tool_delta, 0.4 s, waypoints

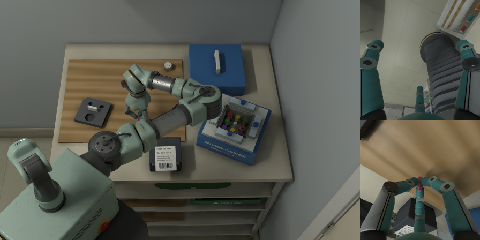R -109 1465 946, -1 100 -4, 98 2 18, 9, tips 0 -12 146, 10 6 146, -12 6 146. L -666 1277 639, 0 100 0, 59 0 80, 142, tips 0 82 147, 71 -41 147, -71 -41 147. Base. Camera 2362, 3 84 54, 100 -4 0

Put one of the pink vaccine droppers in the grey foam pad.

R560408494500503530491t500509496i488494493m512493493 L500500500 B500500500
